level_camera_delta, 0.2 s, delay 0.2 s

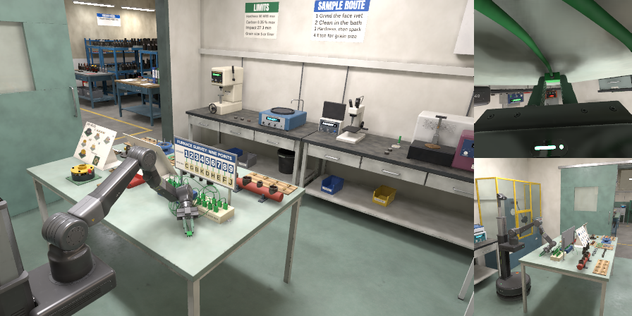R -210 929 1334, 20 57 -80, 97 0 24, 24. Base. Camera 948, 1 36 93, 100 -4 0

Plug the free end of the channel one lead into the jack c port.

R505440535511505498476
